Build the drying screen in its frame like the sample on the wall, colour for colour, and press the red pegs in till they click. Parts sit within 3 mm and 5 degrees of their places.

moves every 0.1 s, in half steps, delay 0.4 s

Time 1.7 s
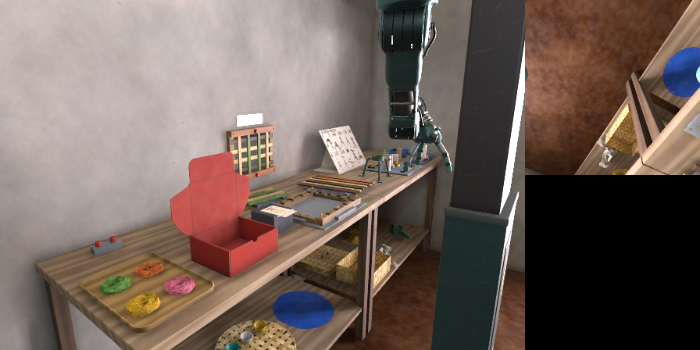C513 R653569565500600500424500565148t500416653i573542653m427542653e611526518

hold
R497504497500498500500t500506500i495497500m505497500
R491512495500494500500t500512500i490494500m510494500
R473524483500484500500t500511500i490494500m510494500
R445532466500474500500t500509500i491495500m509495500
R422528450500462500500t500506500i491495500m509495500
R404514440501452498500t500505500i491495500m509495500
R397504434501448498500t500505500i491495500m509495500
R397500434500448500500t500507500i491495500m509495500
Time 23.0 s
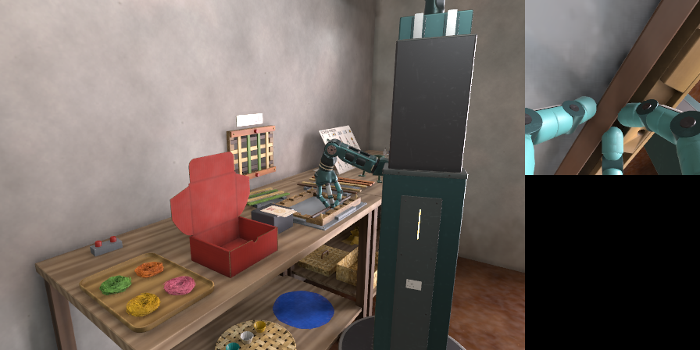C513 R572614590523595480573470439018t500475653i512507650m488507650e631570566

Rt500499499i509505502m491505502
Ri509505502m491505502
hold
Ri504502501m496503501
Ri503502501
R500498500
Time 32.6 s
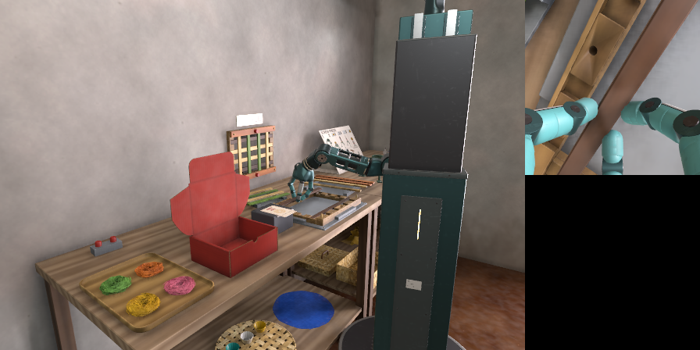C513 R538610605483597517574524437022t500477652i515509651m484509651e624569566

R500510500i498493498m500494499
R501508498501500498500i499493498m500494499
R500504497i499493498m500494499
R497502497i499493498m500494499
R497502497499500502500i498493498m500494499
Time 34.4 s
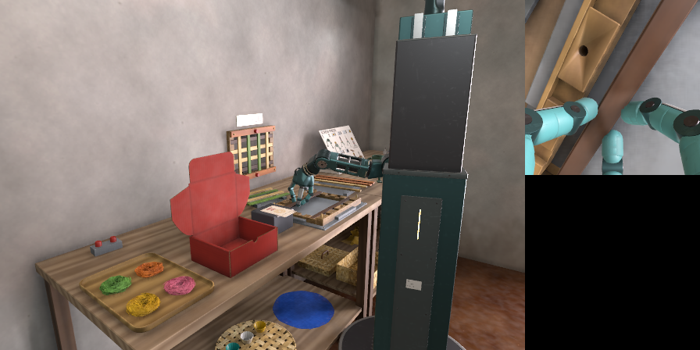C513 R538616605483597518573525437022t500477652i515509651m484509651e624569566

hold
hold
hold
Ri501500500m499500500
hold
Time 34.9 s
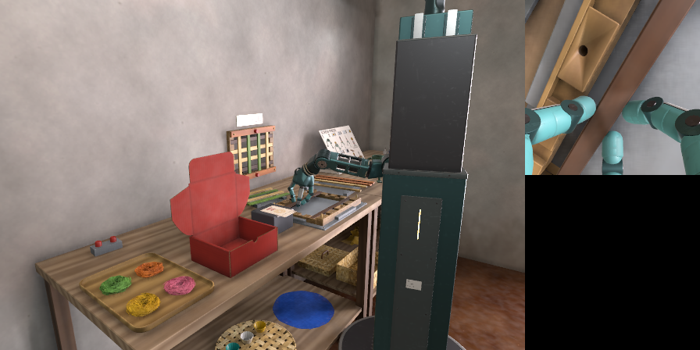C513 R538615605483597518573525437027t500474652i517510651m483510651e624569566

hold
R500498500
Rt500501500
hold
R500494500i502501500m499500500
R501484498i503502501m498501501
R503470503m497502501
R508452512498506499500i503502501
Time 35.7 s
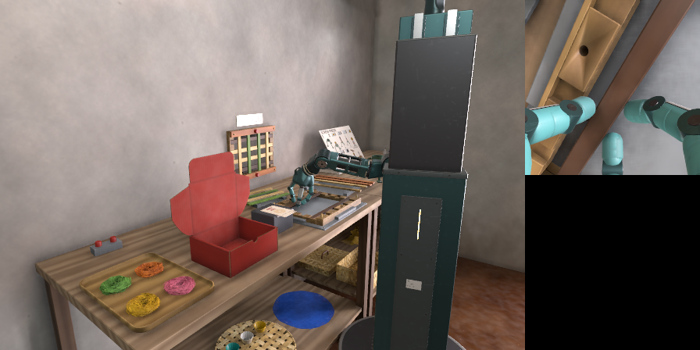C513 R538615605483597518573525437028t500475652i518510651m482511651e624569566

R520448532497516497500
R541464557494528498500
R558482581494540498500t500499501
R567494596494548495500
R570498604494552495500
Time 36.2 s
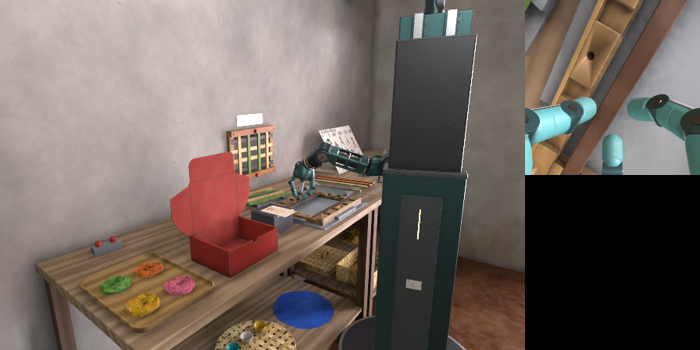C513 R539607607484597518571524434032t500475652i521512652m479512652e623569566

R573500606493554496500
R575500605493554496500
R575500605493552496500
R575498605491552498500
R575498605493552499500
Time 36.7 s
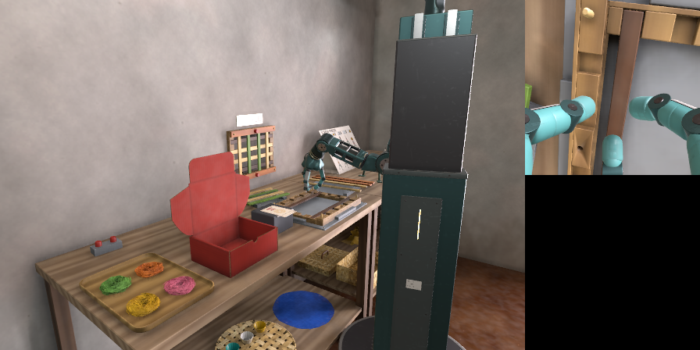C513 R558604633494599516535517408033t500474653i522513652m479512652e621567575

R573500606493552499500
R573500606493552502500
R575498605493552502500
R574498602493552502500
R566498593495548503500
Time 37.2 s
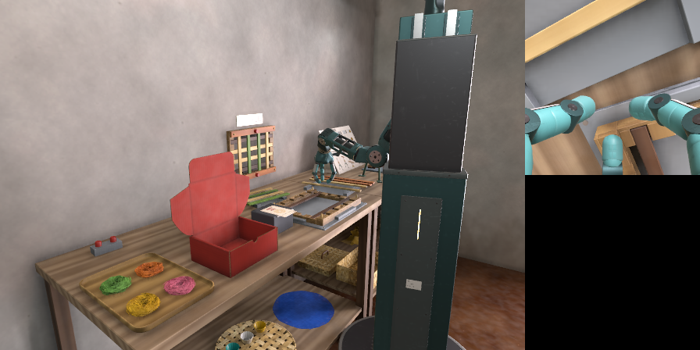C513 R576604659501600509493509401033t500474653i522513652m479512652e619562587

R553500574497538503500
R536500550499524502500
R518502525499512502500
R506506508
R500508500
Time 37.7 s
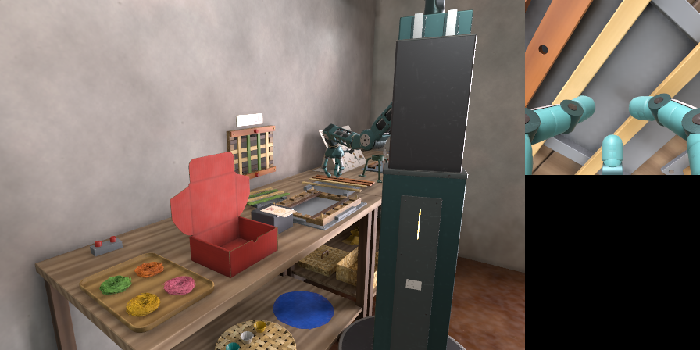C513 R595604687500600501446501416033t500474653i522513652m479512652e617546613

R500506500
hold
hold
hold
R500510497500502500500
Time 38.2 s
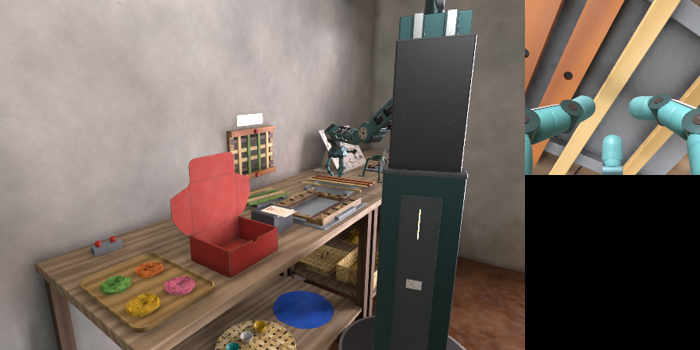C513 R598605690499600500441500419033t500474653i522513652m479512652e618542617

R500522497
R500530500
R499532502
R500530500
R500526500
R500518500
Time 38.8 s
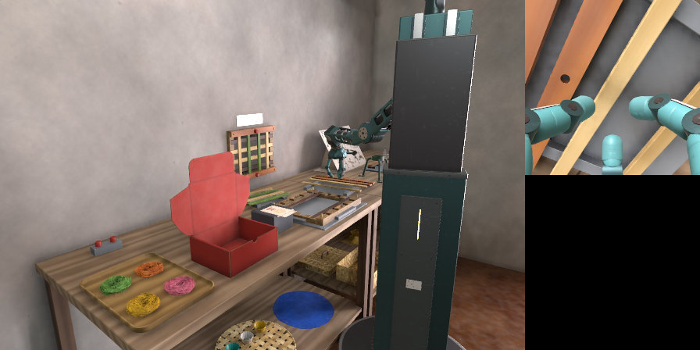C513 R598607690500600500441500419033t500474653i522513652m479512652e617542617

R500512500
R500506500
hold
hold
Rt500507500i496498501m504498501
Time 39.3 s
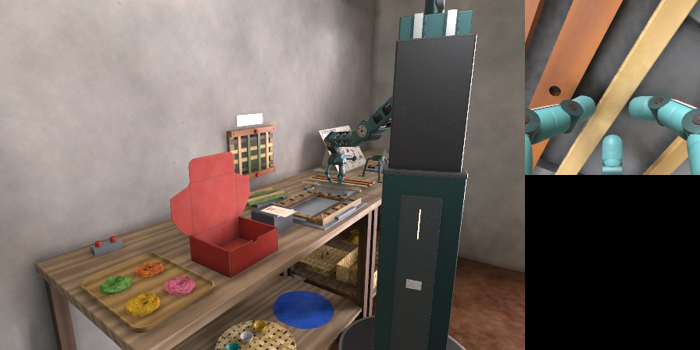C513 R598615690500600500441500419033t500474653i522513652m479512652e616540619

Rt500511500i491495501m509495501
Rt500504499i497498499m503498499
Rt500505496i494496496m506496496
Rt500509494i491495493m510494493
Ri492495495m508495495
Rt500511496i494496497m506496497
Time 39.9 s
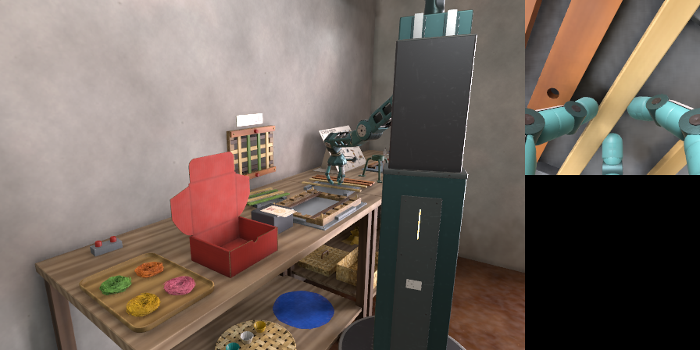C513 R598615690500600500441500419027t500478654i519511654m481511654e616540619

Rm504497498
R500496500i496497499m504496499
R500490500i496496499m504496499
R500484500i496496499m504496498
R501476498i496495498m504495498
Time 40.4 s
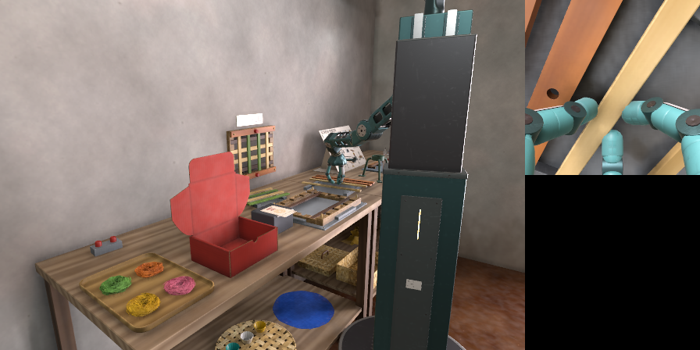C513 R598616690500600500441500419022t500477652i515509650m485509650e616540619

R501474498i496495498m504495498
R500478500i497495498m503495498
R500486500i497495498m503494498
Ri497494498m503494498
Ri497494498m503494498
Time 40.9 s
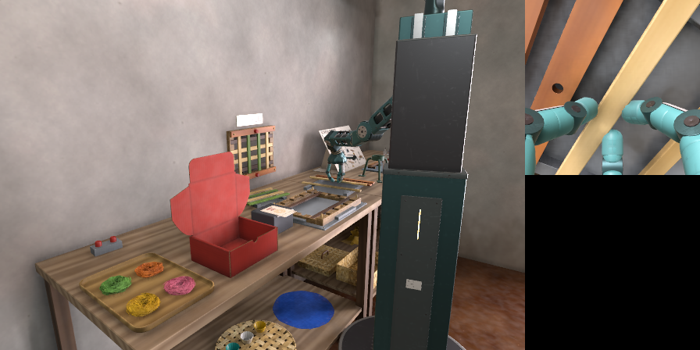C513 R598612690500600500441500419022t500477653i516509651m485509651e617542618

Ri498494498m503494498
Ri498494498m503494498
R498494496500498500500i498494498m502494498
R495486491500494500500i498494498m502494498
R483478470500484500500i498494498m502493498
R468470441500470500500i499494498m502493498
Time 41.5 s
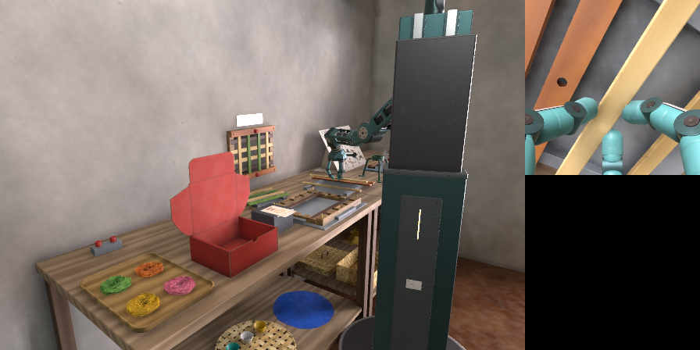C513 R598609690500600500441500419022t500477653i516509651m485509651e617542617

R455474412498458499500i499494498m502493498
R445486393498448499500t500512495i499494498m501493498
R440498387500442500500i499493498m501493498
R439502385500440500500i499493499m501493498
R439500385500440500500i499493499m501493498
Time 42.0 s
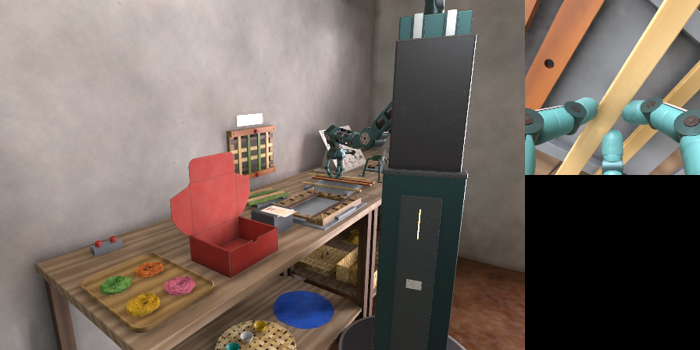C513 R593604681500600500455500411022t500477653i516509651m485509651e619553606

R439500385499442502500i499493499m501493498
R439500385497442500500i499493498m501493498
R439500385497440500500i499493498m501493498
R439500385499440502500i499493498m501493498
R439500385499442502500i499493498m501493498
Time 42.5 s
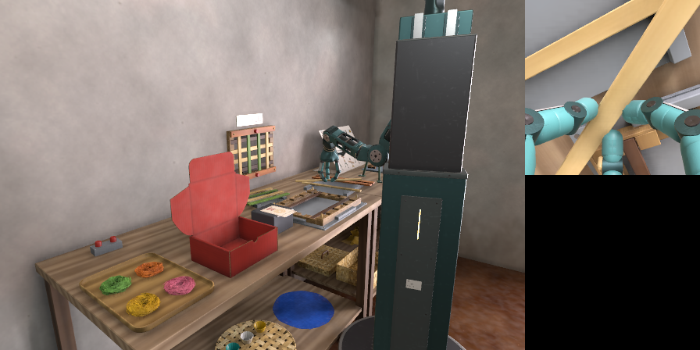C513 R577603651500600501507501400023t500477653i516509651m484509651e622565584

R442502391497446500500i499493498m501493498
R447502400497450500500i499493498m501493498
R457510423499460502500i499493498m501493498
R474526453499476502500i499493499m501493499
R489534478499488502500i499493499m501493499
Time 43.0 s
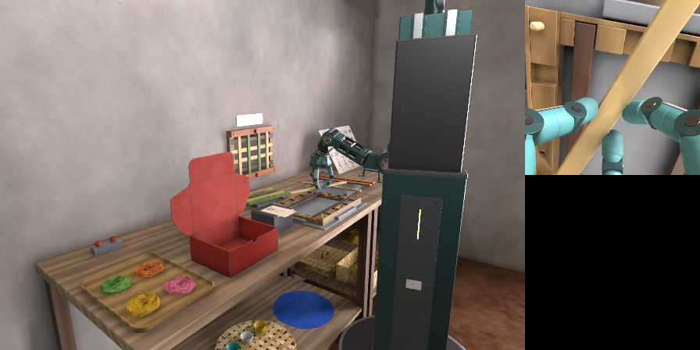C513 R563603623500600501554501416023t500477653i516509651m484509651e625568574

R497530495t500510496i493496496m507496496
R498518499500500500500
R500508500
hold
hold
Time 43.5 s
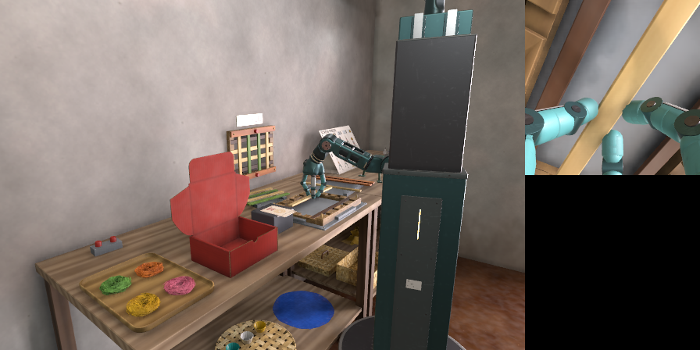C513 R554608605500600500577500436023t500477653i516509651m484509651e626569568

hold
R500500503
R502502504
R500504503501500498500
R502508501
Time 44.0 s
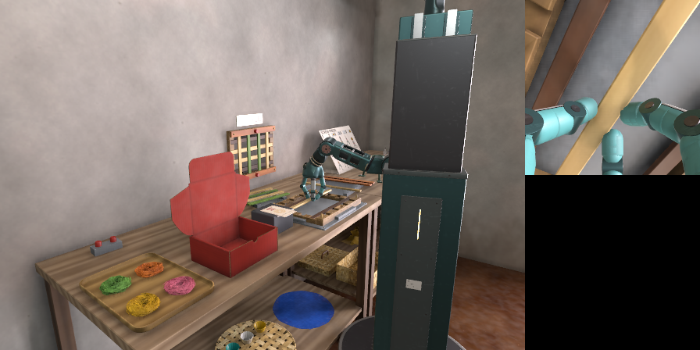C513 R554610605500600500577500436020t500477653i514508650m486508649e626569568

R500510500
R502512501501500498500
R500510500
R498506499
R498504496
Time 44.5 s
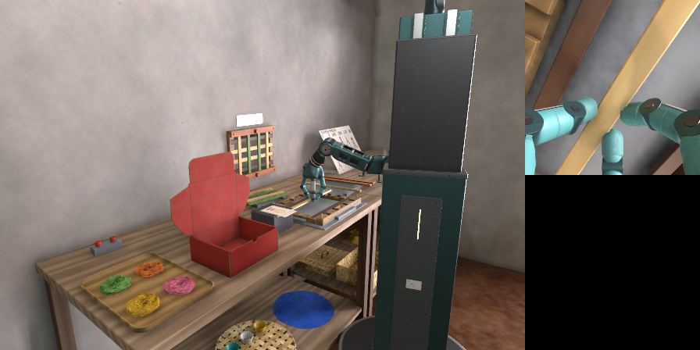C513 R554612605501600501577500436020t500477653i514508650m486508649e626569568

R498504496
R497504497
R498504499499500502500
R500504500497500503500
R502506501
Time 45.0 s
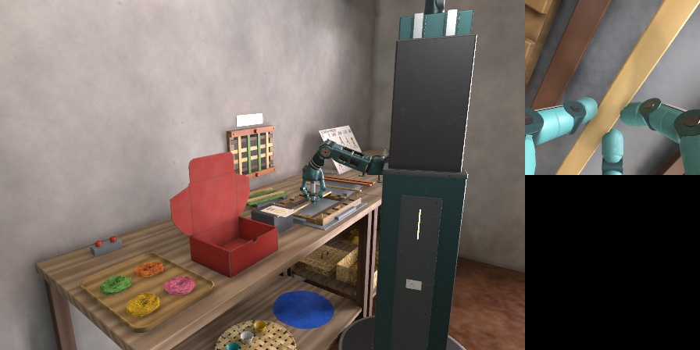C513 R554614605502600501577500436020t500477653i514508650m486508649e626569568

R502504501499500502500
hold
hold
Ri495497498m505497498
R500500500t500508496i497499499m503498499
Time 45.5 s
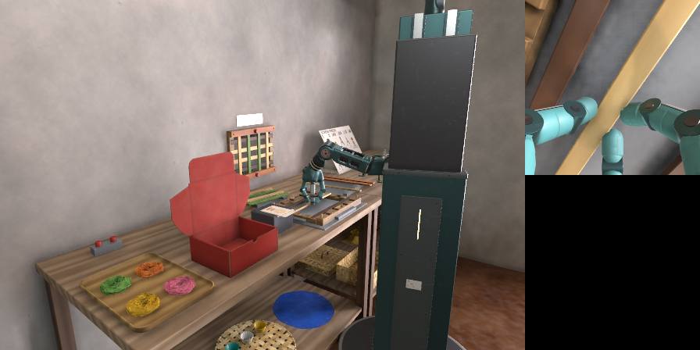C513 R553615605500600500577500436020t500477653i514508649m486508649e626569568

Rt500503498i503502501m497502501
Rt500499500i507504503m493504503
Rt500499500i508505503m492505503
Rt500499500i507504503m493504503
Ri504502501m496502501
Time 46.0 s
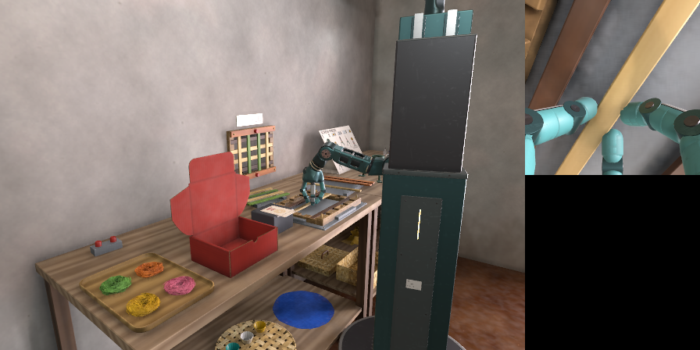C513 R553615605500600500577500436022t500476653i515508650m486508650e627569568

Ri501500500m499501500
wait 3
R500492500
R500482500
R503462505500504500500
R507448513500510500500
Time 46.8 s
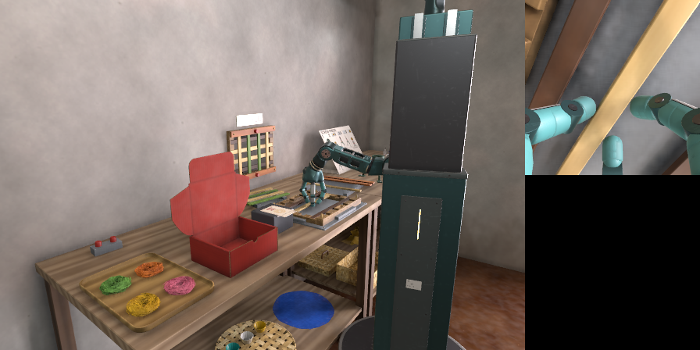C513 R553615605500600500577500436035t500475653i522513653m478513653e627569568

R517452537500524500500
R528470561500538500500
R537486582500550500500
R545496593500560500500
R548500599500564500500
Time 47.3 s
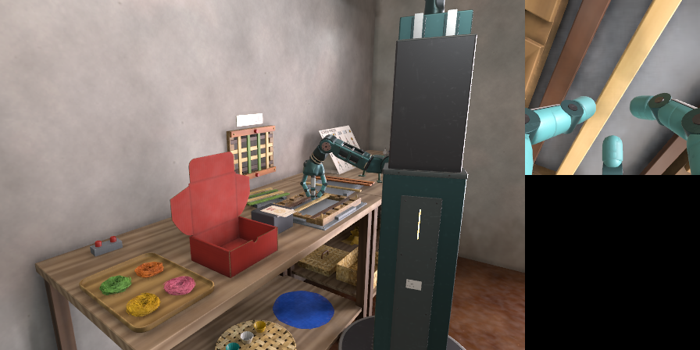C513 R554607607500600500573500432035t500475653i522513653m478513653e625569569

R550500600501564498500
R547498600501564498500
R547500600501564498500
R547500600501564498500
R547500600501564498500
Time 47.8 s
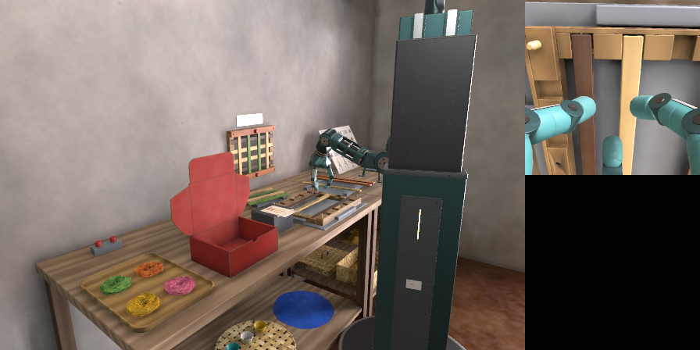C513 R567604633499600500524500403035t500475653i522513653m478513653e622566578

R546498599501562498500
R544498592501558498500
R536498573501548498500
R525500551502534501500
R514502530502518501500
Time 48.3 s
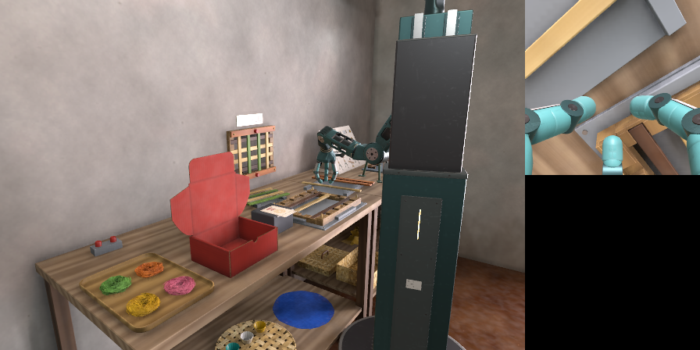C513 R578604658500600500471500404035t500475653i522513653m478513653e617560591

R507504511501508498500
R502506501
R498508499
hold
hold
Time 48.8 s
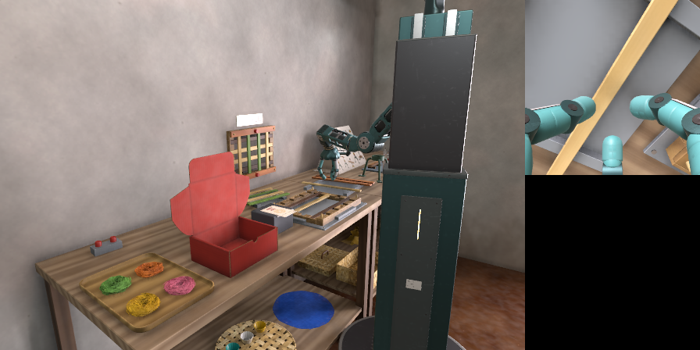C513 R585604673500600500441500419035t500475653i522513653m478513653e613551605

hold
R501510498
R501520498
R502530501
R502532501
R502532501
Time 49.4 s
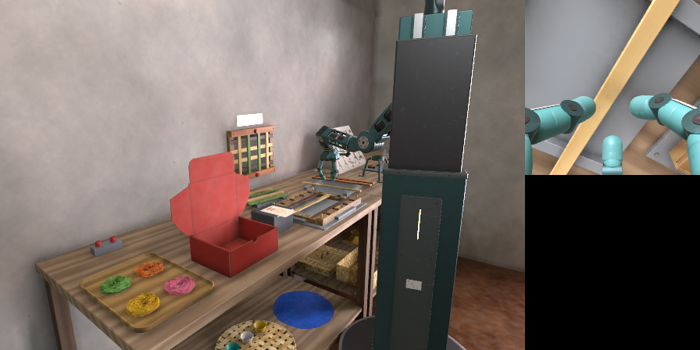C513 R585605673500600500441500419035t500475653i522513653m478513653e613551605

R500526500
R500518500
R500512500
R500508500
hold
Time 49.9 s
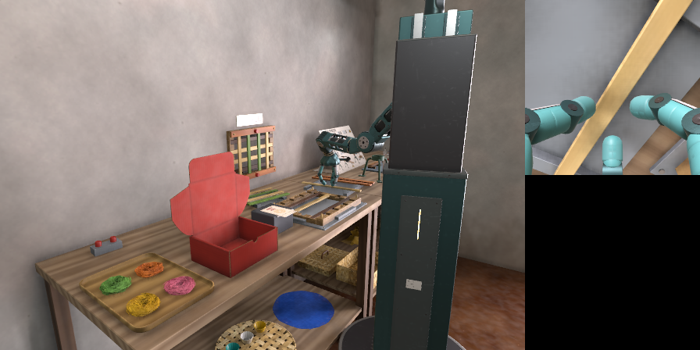C513 R585614673500600500441500419035t500475653i522513653m478513653e613550606

hold
Rt500503500i497498500m503498500
Rt500509500i492496500m508496500
Rt500502499i497498499m503498499
Rt500504498i494497497m506497497
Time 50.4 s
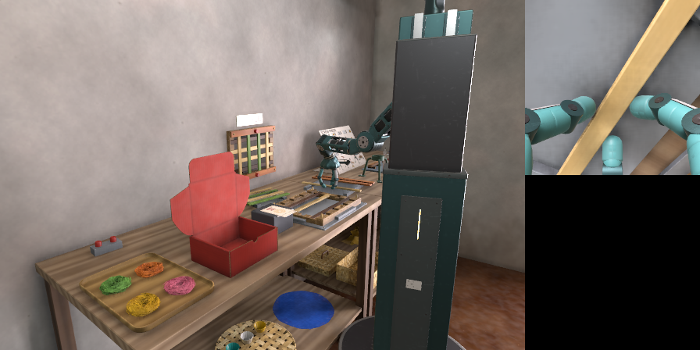C513 R585616673500600500441500419035t500475653i522513653m478513653e613550606

Rt500508496i491495495m509495495
Rt500510496
Ri491495496m509495496
hold
R500498500
R500492500
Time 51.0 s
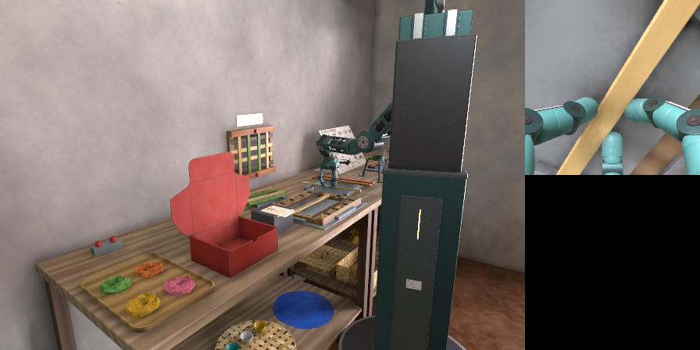C513 R585616673500600500441500419024t500477652i516509651m484509651e613550606

R500486500
R500478500
R500474500
R500476500
R501482498
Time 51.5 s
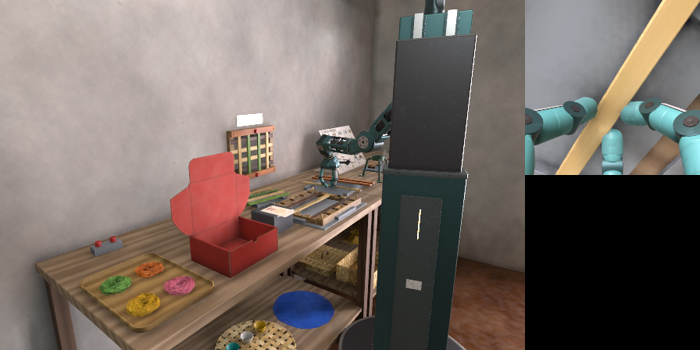C513 R585615673500600500441500419021t500476653i514508650m486508650e613550605

R500490500
hold
hold
R498492493500496500500
R494484479500490500500
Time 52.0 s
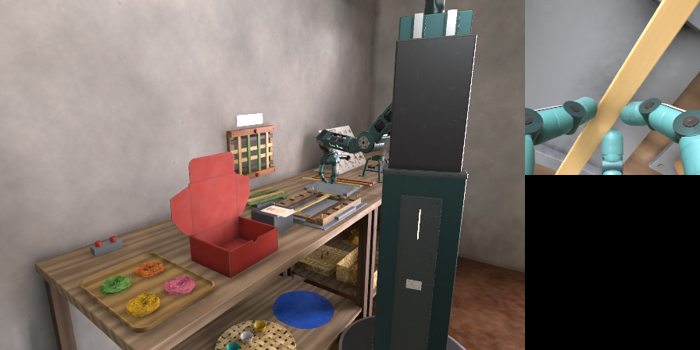C513 R585610673500600500441500419021t500476653i514508650m486508650e613551605

R485478452500474500500
R478478423500456500500
R472486398500442500500
R467494385499434502500
R464498380499432502500
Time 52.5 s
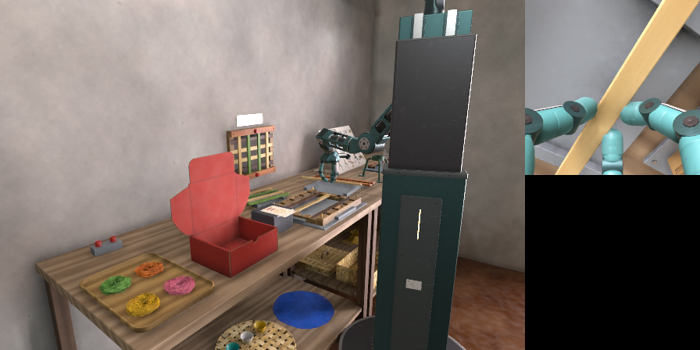C513 R585608671500600500444500417021t500476653i514508650m486508650e614552603

R464500380500432500500
R465500378498430499500
R463500377497430500500
R462500379499432502500
R462502382499432502500
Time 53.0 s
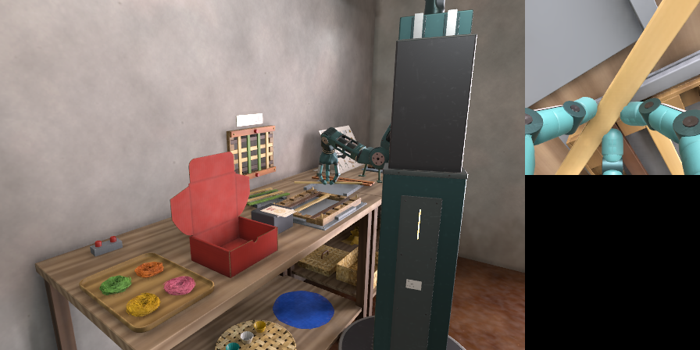C513 R576604641500600501499501400021t500476653i514508650m486508650e624567579

R466502390497438500500
R471504406497446500500
R479518437499462502500
R489532466499480502500
R496534486497492500500
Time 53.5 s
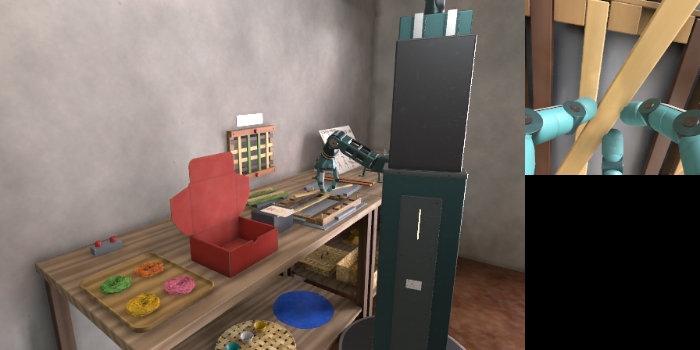C513 R568604612500600501554501416021t500476653i514508650m486508650e632570567

R498526496
R500514500
hold
hold
hold
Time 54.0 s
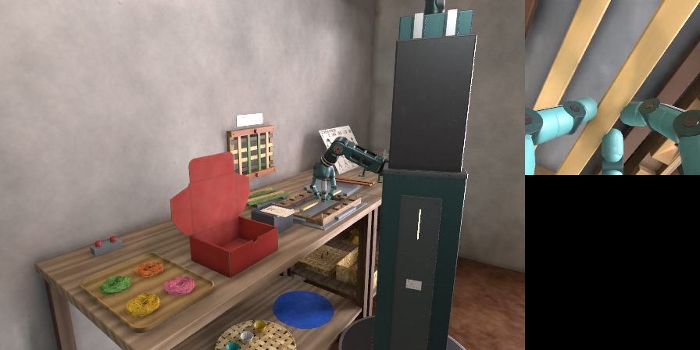C513 R563610597500600500577500436021t500476653i514508650m486508650e636571563

hold
R500500503501502498500
R499504504
R500508503504500498500
R502510501
R500508500501500498500
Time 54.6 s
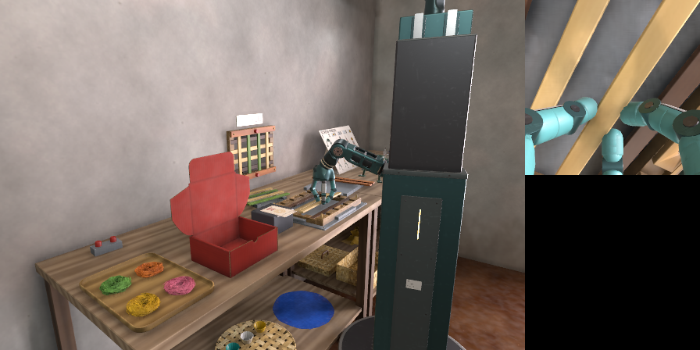C513 R563612597500600500577500436021t500476653i514508650m486508650e636571563

R498506499
R497504497
R497504495
R498504496
R500504500499500502500
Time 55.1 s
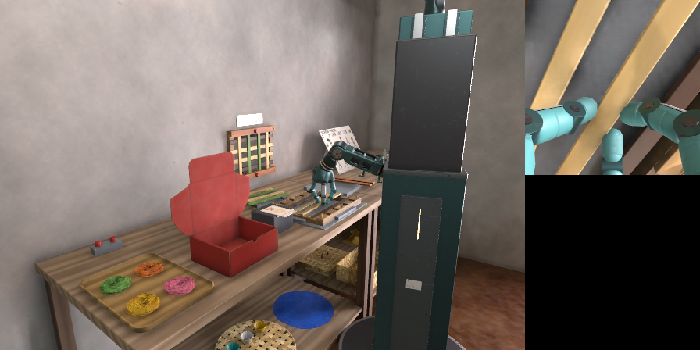C513 R563614597502600502577500436021t500476653i514508650m486508650e636571563

R500506500497500503500
R502506501497500503500
hold
hold
hold
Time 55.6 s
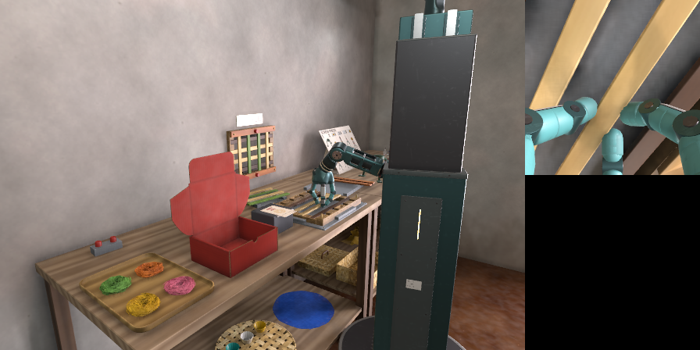C513 R563615597501600501577500436020t500476653i514508650m486508650e637571563

R500500500t500510496i496497498m504497498
Rt500506498i500500499m500500499
Rt500501499i506503502m494503502
Rt500499499i508505502m492504502
Rt500499500i508505503m492505503
Rt500499500i506504502m494504502
Ri502501501m498501501
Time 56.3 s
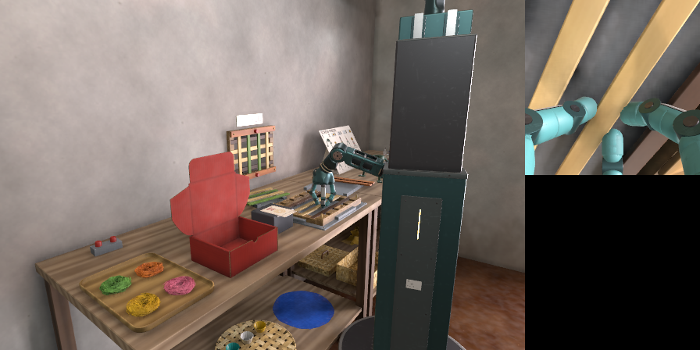C513 R563616597500600500577500436023t500476653i515509650m485509650e637571563

hold
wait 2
R500494500
R500486500
R503468503500502500500
R511442512500504500500
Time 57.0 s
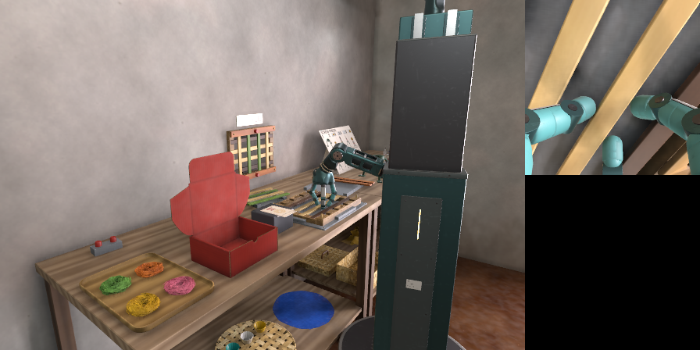C513 R563616597500600500577500436035t500475653i523513653m477513653e637571563

R531430528500512500500
R560438549498522499500
R585458567498530499500
R599480578500534500500
R606496579500538500500
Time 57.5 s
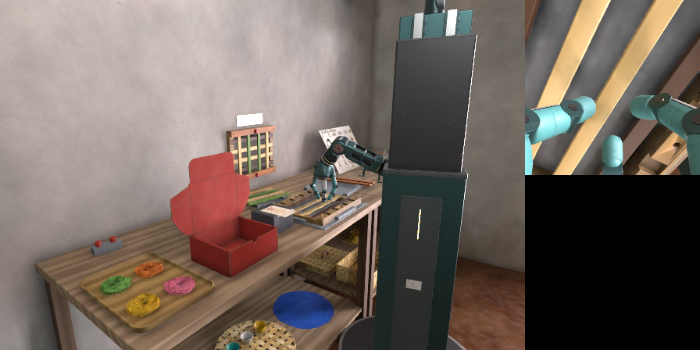C513 R565606599500600501575501434035t500475653i523513653m477513653e636571563

R610502577501540498500
R611502573501540498500
R612502568500540497500
R613500564501540498500
R613500558501540498500
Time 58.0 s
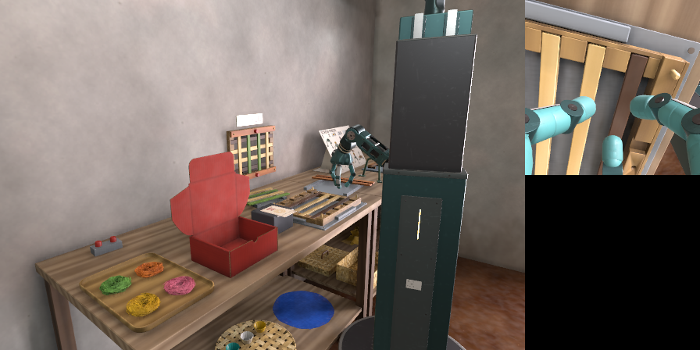C513 R589599617499600499552500414035t500475653i523513653m477513653e641572564

R614502554501540498500
R615502549501540498500
R617500546501540498500
R617500544500538497500
R617502536500538497500
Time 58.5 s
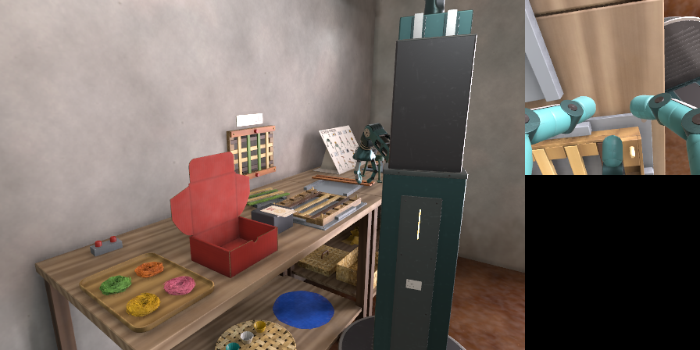C513 R622599636499600499513500401035t500475653i523513653m477513653e645572564

R618502532501540496500
R619502528500540497500
R619500522501540498500
R620500518501540498500
R621502513500540497500
